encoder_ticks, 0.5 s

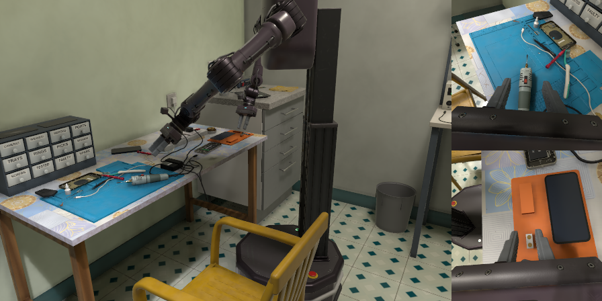R joints -1 89 -80 91 10 26 -140, 207 -438 61, 29 46 -84, 82 -58 -4, 28. L joints 54 32 -97 85 -11 -70 -59, 579 156 136, 70 30 -65, 38 -92 -1, 52. Torso joints 824. Base. Camera 273 1504 603, 1 -94 -33, -100 -1 -2
2034,3059,1142,3079,2163,2343,457,28,2658,2409,941,3016,1917,1253,1373,52,824,0,0,2048

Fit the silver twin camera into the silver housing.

2027,2993,1140,3002,2189,2360,438,28,2658,2409,941,3016,1917,1253,1373,52,824,0,0,2048
